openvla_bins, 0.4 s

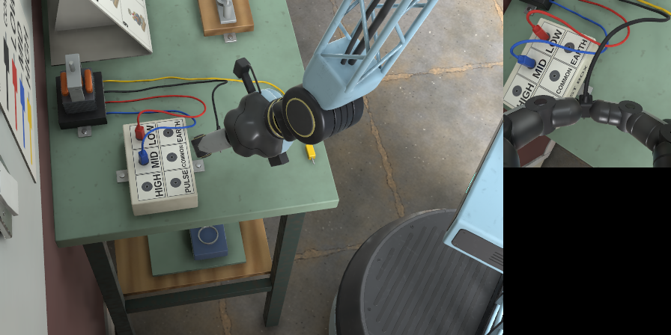R -51 -50 1212, -52 11 84, 78 -35 53, 6, tips 0 -17 157, 30 95 176, 0 12 159, -30 95 176. Camera 1142, 4 -49 -87

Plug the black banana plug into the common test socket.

87 130 127 206 124 150 0 128 128 128 128 128 128 128 128 128 128 128 128
